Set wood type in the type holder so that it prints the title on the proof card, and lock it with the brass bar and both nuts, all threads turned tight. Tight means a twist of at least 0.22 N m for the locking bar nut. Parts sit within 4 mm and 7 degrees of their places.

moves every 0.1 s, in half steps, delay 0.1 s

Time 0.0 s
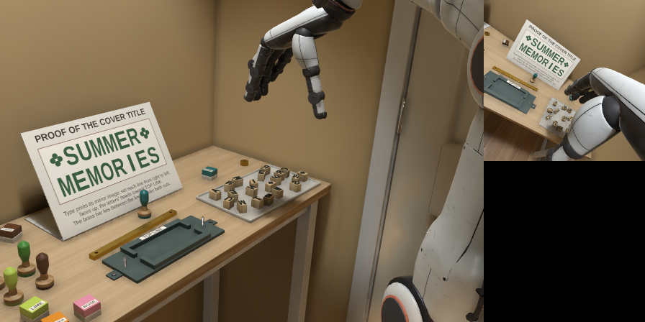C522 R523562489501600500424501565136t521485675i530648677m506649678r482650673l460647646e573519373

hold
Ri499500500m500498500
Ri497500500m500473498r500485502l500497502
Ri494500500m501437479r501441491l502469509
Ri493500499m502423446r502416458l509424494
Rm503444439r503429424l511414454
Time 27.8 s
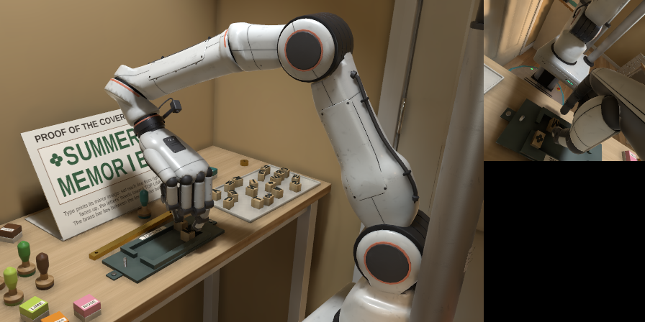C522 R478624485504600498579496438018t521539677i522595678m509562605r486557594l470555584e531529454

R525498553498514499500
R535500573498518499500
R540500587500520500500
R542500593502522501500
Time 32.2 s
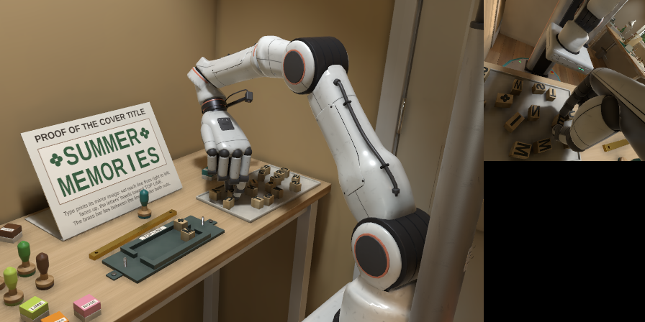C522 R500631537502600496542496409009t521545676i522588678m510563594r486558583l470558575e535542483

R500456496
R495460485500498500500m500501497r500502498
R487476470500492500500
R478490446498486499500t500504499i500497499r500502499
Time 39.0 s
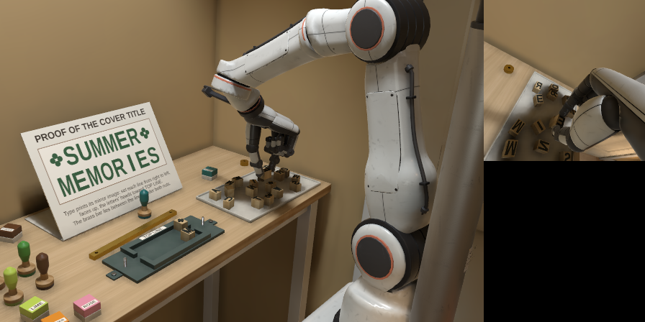C522 R519623550504600504570495572010t522544676i522586678m510564589r486560580l469559573e556520449

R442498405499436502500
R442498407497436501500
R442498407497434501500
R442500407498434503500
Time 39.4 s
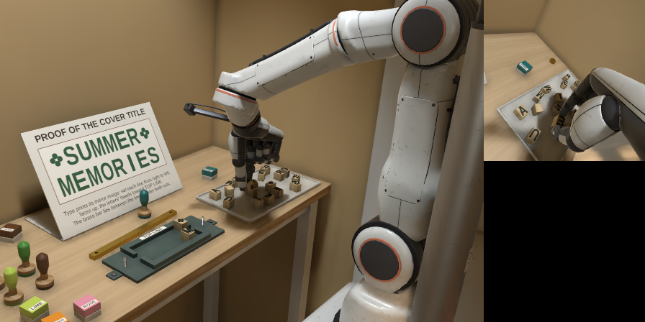C522 R504623527503600506521494598010t522544676i522586678m510564589r486560580l469559573e573518430

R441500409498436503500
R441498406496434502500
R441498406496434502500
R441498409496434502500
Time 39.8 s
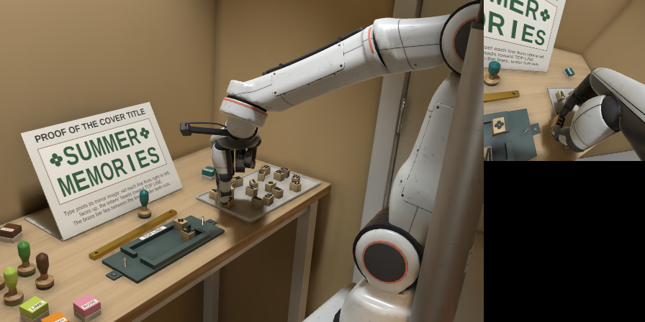C522 R491623507500600506472494596010t522544676i522586678m510564589r486560580l469559573e586520422

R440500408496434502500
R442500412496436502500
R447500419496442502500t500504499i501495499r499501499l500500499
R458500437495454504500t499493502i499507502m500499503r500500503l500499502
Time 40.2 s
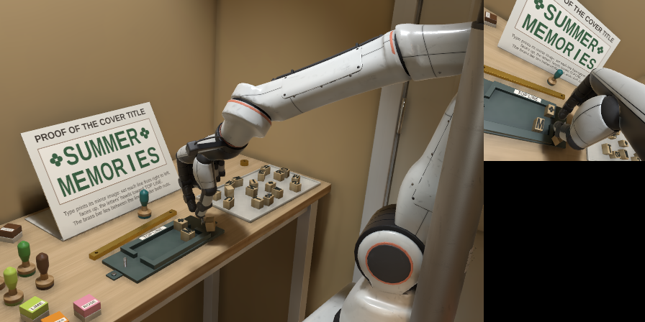C522 R479623488499600506431495572000t523552674i523579676m510564589r486560579l469559572e591521422

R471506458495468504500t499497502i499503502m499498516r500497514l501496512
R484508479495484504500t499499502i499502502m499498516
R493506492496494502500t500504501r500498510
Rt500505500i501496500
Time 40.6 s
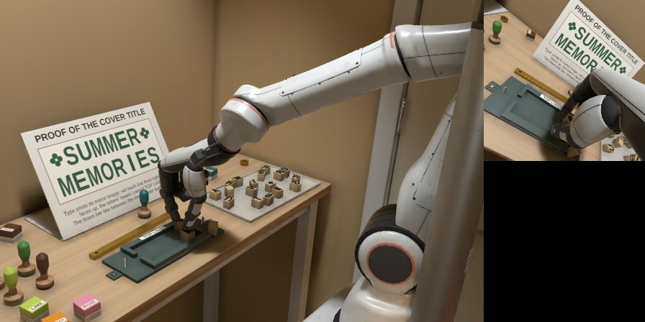C522 R474625482497600504420495560000t522550677i523582678m509561605r486557593l470555584e591521422

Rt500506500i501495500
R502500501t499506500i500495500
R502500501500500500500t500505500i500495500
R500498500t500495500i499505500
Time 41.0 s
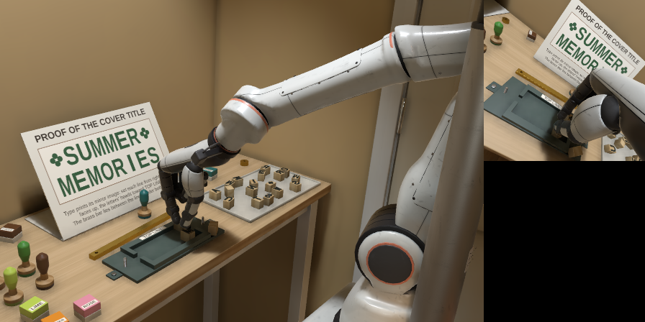C522 R474625482497600504420495560000t521556677i523577678m509562605r486557594l470555584e591521422

R500494500t500488500i499512500
R503492502497498501500t500483500i498518501
R509494505494494503500t500483500i499517500
R510494510492492507500
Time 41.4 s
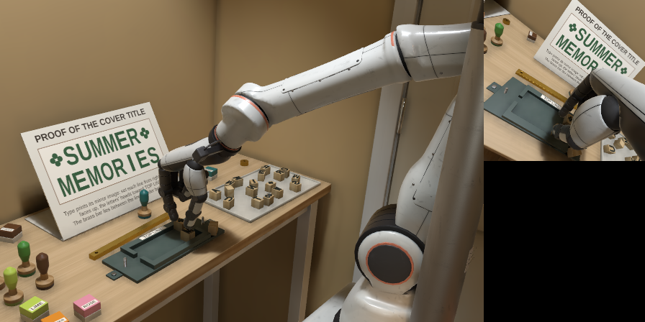C522 R475624482496600502419496559016t521540677i522592679m509562606r486557594l470555584e591521421

R511496513489490507500
R513498514488490509500
R514500515488490509500
R515500513486490508500
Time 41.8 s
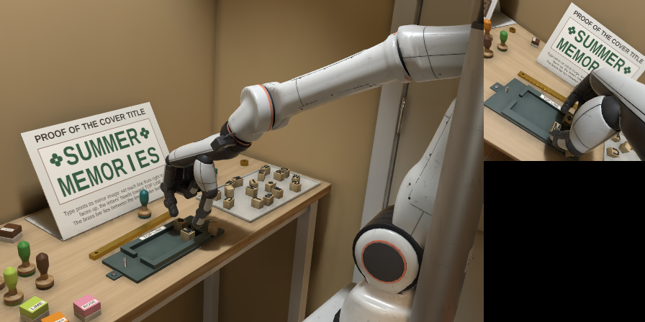C522 R477623484490599492415495553024t521535677i522597678m509562606r486557594l470555584e589521417

R514500515483488509500
R517500519481484510500
R518500522478482510500
R520502525474480513500
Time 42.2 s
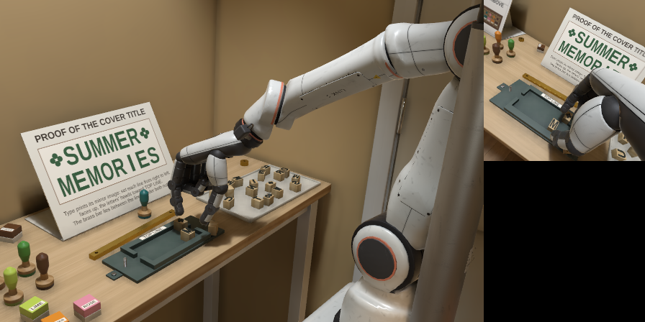C522 R480623487484596477410496544024t521535677i522598678m509562606r486557594l470555584e580519419

R524504530468476512500
R529504535463472513500
R530508533459470511500
R528512532458470508500
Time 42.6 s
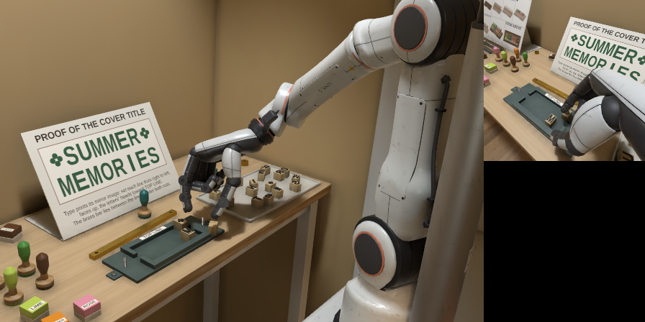C522 R485623491481586453404495529024t521535677i522598678m509562606r486557594l470555584e569518433

R527514529460472505500
R520516521471480502500
R511516509484488500500
R504510500
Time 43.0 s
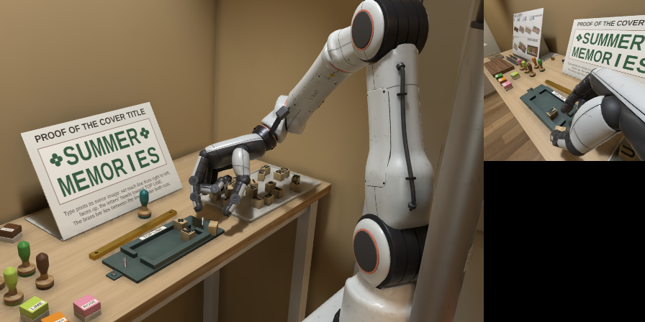C522 R490625496488571431401495513024t521535677i522598678m509562606r486557594l470555584e559523461

hold
hold
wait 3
R499500497
hold
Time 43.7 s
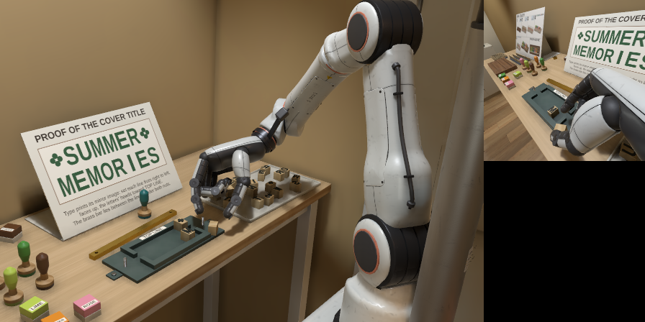C522 R490626496488571430401496512024t521535677i522598678m509562606r486557594l470555584e559523462

R501498498
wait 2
R502500497t500507500i499495500
R503502495
R501506494t500507500i500494500
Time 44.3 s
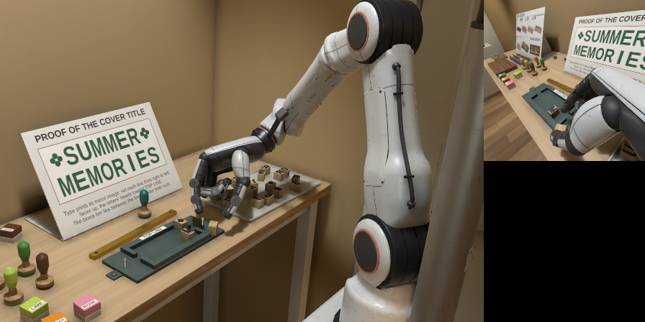C522 R490626495489571430401496512020t521538677i522596678m509562606r486557594l470555584e559523462

R500512496t500502499i500497499
R501520498t500506498i500493498m500500498r500500498l500500498
R501524498t500501500i500498500m500501500r500501500l501500500
R501524498t500503499i500496499m500500499r500500499l501500499
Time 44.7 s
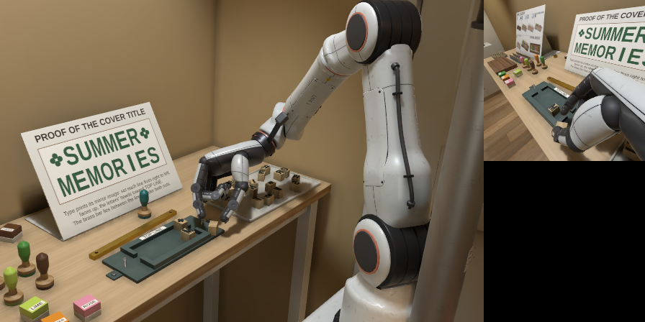C522 R490629494489571430401496512010t522544676i522589677m509562604r486557593l470555584e558524464

R501522498t500505499i501494499m500500496r500500496l501501497
R503514499500500500500t500499500i500501500m499500501r500500501l500500501
R503508499t500499500i501500500m499500501r500500501l500500501
R500504500500500500500t500502500i500498500m500500499r500501499l500500499
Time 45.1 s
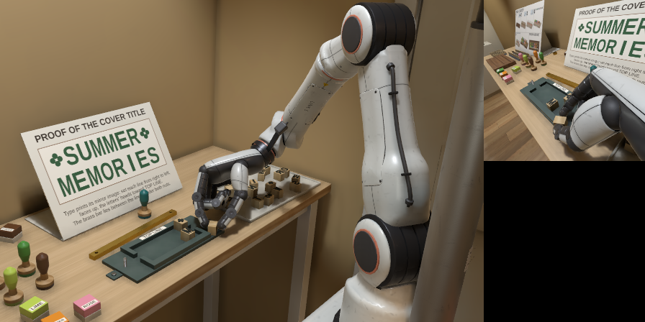C522 R491634494489570430401496512007t522546675i523587677m508562603r486557592l470556583e557525466

R500500500t501505499i501494499m500500495r500500496l501501496
Rt501506499i500494499m501500495r500500496
Rt500497501i499503501m500500504r500499503l500499503
Rt500501500i499501500m500500504r500500503l500499503
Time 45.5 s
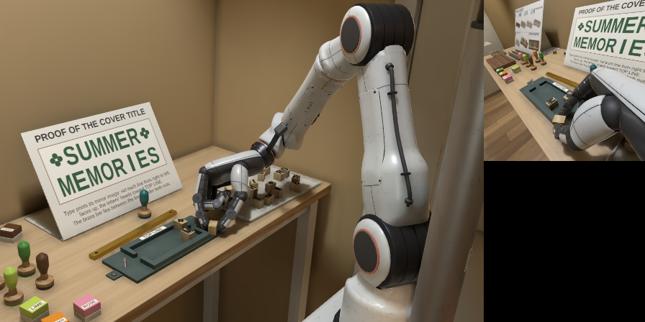C522 R490634494489570430401496512004t522548675i523584677m509562600r486557589l470556580e557525466

Rt500504499i500496499m500500499r500501499l500500499
Rt501508498i501492498r500500496l501501496
Rm500500495r500500496
Rt500507499m500500496r500500496l501501497
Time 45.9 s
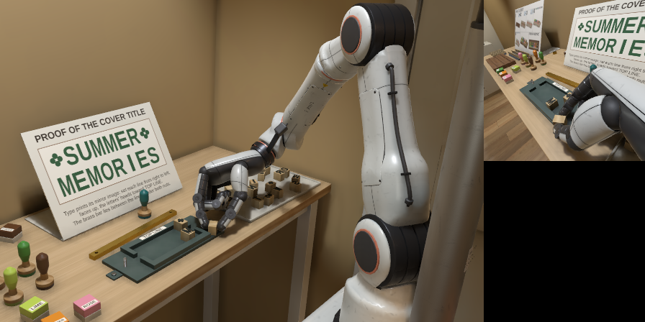C522 R490634494489570430401496512003t522548675i523584677m509562600r486557589l470556580e557525466

Rm500500496r500501496l501501497
Rm500500496r499501496l500501497
Rt501507498i501493498m500500496r499501496l500501497
Rt501508498m500500496r499501496l500501497
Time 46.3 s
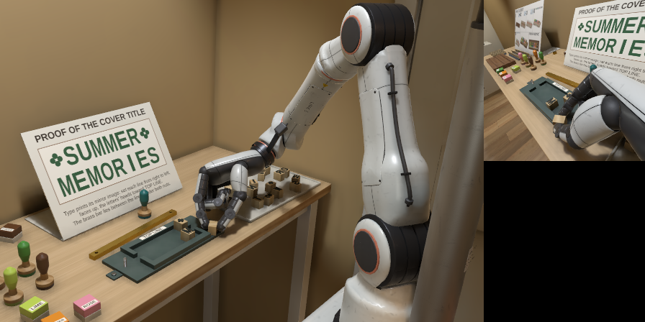C522 R490634494489570430401496512003t522549676i523584677m509562596r486558585l470557577e557525466

Rm500500496l500501497
R501496498
R501486498m500501497r500502498l500501498
R501472498
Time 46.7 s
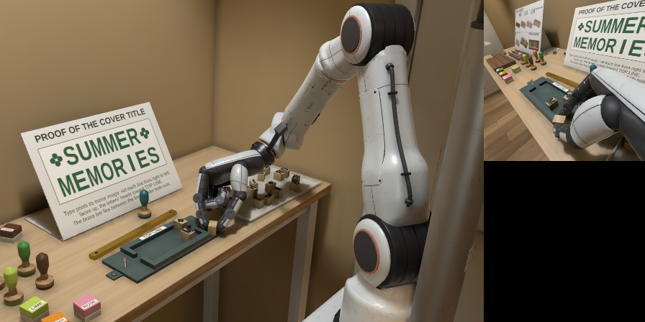C522 R490634494489570430401496512003t522549676i523584677m509562591r486559581l469558573e557525466

R500456500503500499500
R498446503508502498500
R490456513523510497500
R483472522538518494500
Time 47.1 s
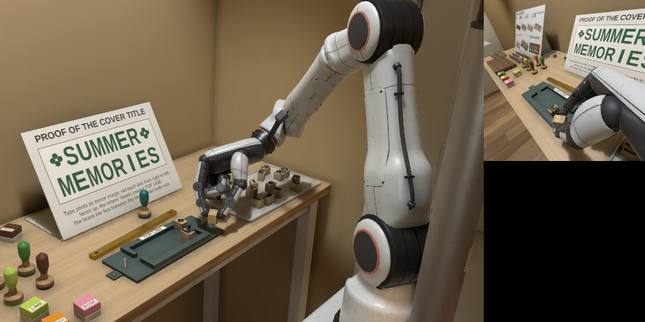C522 R490624496488574434401496514003t522549676i523584677m509563589r486560580l469559572e561521456

R478484527550522489500
R476490530556526486500
R475494532559528485500
R472496533558528483500
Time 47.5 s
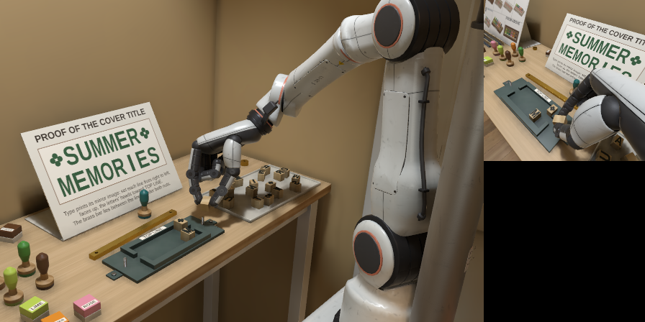C522 R485623504488594468404498529003t522549676i523584677m509563589r486560580l469559572e568518435

R473496531555524481500
R476494526546520485500
R482496520536516489500
R484498516529512489500
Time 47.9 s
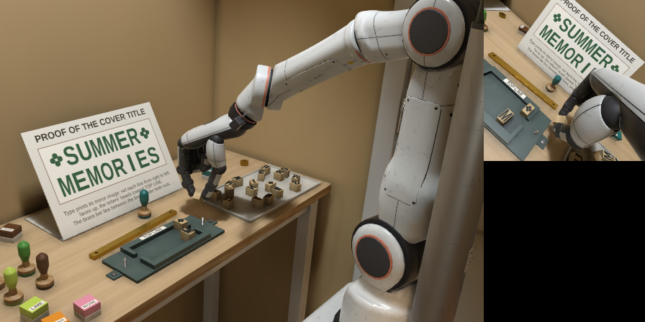C522 R481623512498600500410498543003t522549676i523584677m509563589r486560580l469559572e573518428

R486500513524510491500
R487500511521510491500
R490500510519508490500
R490502510518508489500
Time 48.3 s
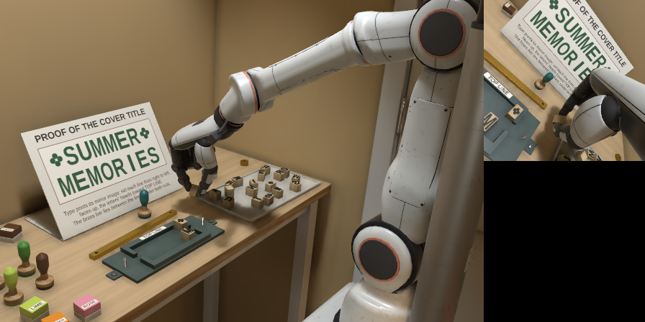C522 R478622516507598519414496550003t522549676i523584677m509563589r486560580l469559572e574518428

R490504510518508489500
R489504512519508488500
R488504514519508488500
R487508515521510487500
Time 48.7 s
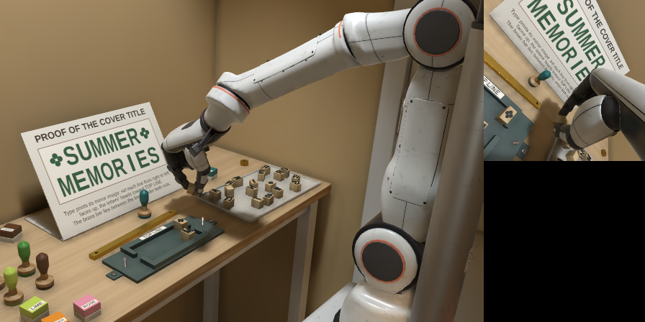C522 R475623519517594531417497555003t522549676i523584677m509563589r486560580l469559572e570518432

R485516519525512484500
R481520521527514481500
R480528523529516477500
R479550525530516476500
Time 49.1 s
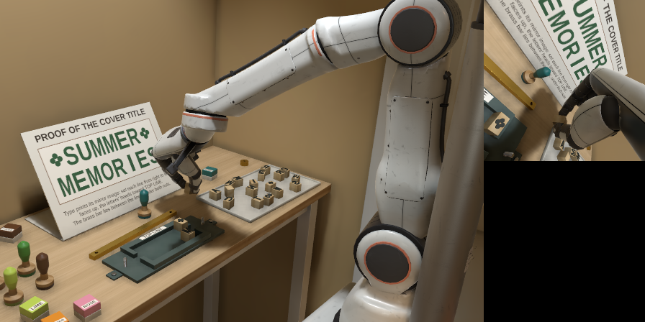C522 R472626525532584544422496563003t522549676i523584677m509563589r486560580l469559572e557519438

R480560523526514478500
R490548513517508487500
R500530504508502493500t501505499i500495499m500501500
R504514500t500501500i500499500m500501500
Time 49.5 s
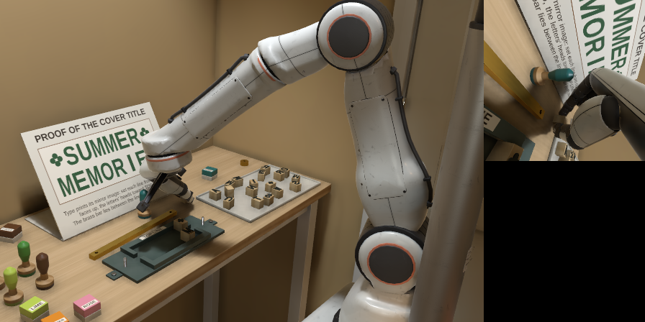C522 R469635529546572553428496569003t522549676i523584677m509563589r486560580l469559572e541523444

Rt500499500i500501500m500499500
Rt500498500i500501500m500499500
Rt500498500i500502500
Rt501497500i500502500
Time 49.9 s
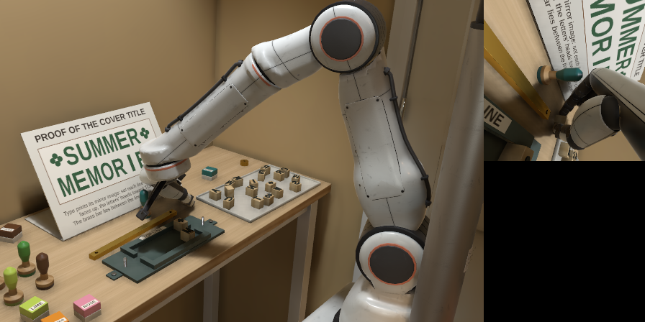C522 R470636529546571553427496568006t521547676i523586678m509563589r486560580l469559572e541523444

Ri500502500
Rt501497500
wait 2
R502496501t501497500i500501500r501500500l499500500
R502488501
R502478501495500504500m500500502r500499501l500499501
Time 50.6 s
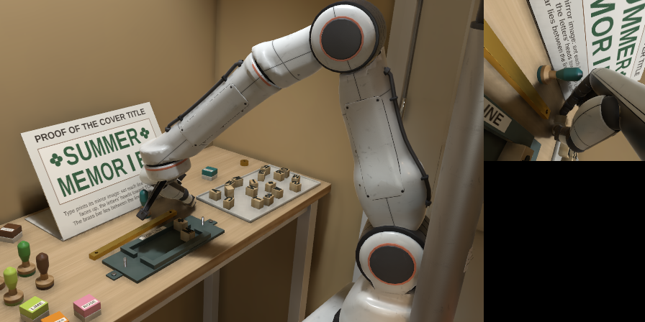C522 R470636529546571553427496568011t522543676i523588678m509563589r486560580l468559572e541523444

R505466503486500513500t499499500i499502500m500500503r499500505l502498505
R508462507476500521500t499496501i499505500m500499510r499498505l502496506
R509472508470498529500t499493501i499508500m500499507r500498510l501498507
R510484510465498533500m500497507r500498507
